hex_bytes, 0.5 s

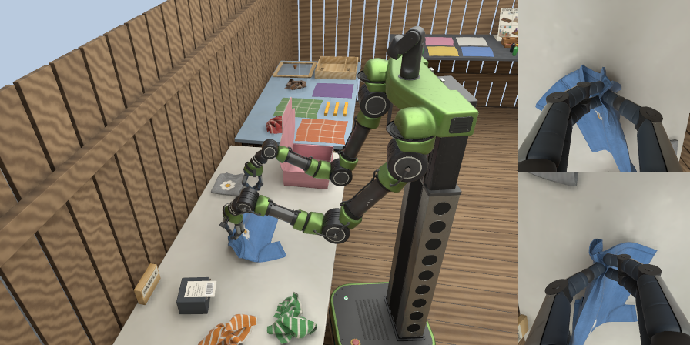R -110 1157 1559, -11 99 3, 98 11 14, 0, tips 0 -7 142, 12 8 144, -12 8 144. L -190 1158 1245, -11 99 3, -82 -11 56, 0, tips 0 6 141, 12 -8 144, -12 -7 144. Base. Camera 1299, -4 56 82, 100 7 0

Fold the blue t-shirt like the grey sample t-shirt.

8776F25078B983D7E0FFC80080080080080080080080080086B91250474984E804FFF800800800800800800800800800800800800
